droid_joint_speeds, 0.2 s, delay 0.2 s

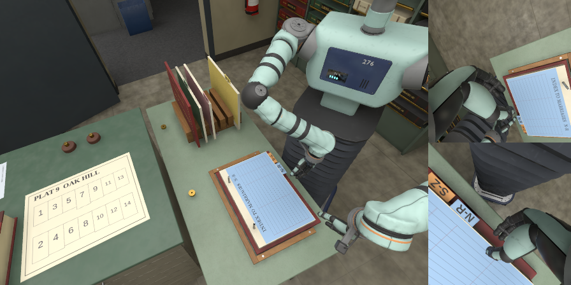R joints 83 17 -105 104 -140 83 119, 331 -20 898, 64 -37 -67, -58 34 -74, 23, tips 13 22 104, 17 57 105, 3 58 105. L joints 90 41 -85 57 156 -110 157, 545 127 1109, -20 -76 -62, 18 -65 74, 30, tips 12 -18 104, 17 -60 105, 3 -60 105. Torso joints 357. Base. Camera 860 62 1736, -45 -43 -78, -60 80 -9

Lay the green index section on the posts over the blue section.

[0.01, 0.03, 0.04, 0.04, 0.05, 0.00, -0.03, 0.72, 0.000, 0.000, 0.000, 0.000, 0.000, 0.000, 0.000, 0.000, 0.000, 0.00, -0.01, 0.00, -0.01, 0.00, 0.00, 0.00, 0.63, 0.000, 0.000, 0.000, 0.000, 0.000, 0.000, 0.000, 0.000, 0.000, 0.000, 0.000, 0.000, 0.00]
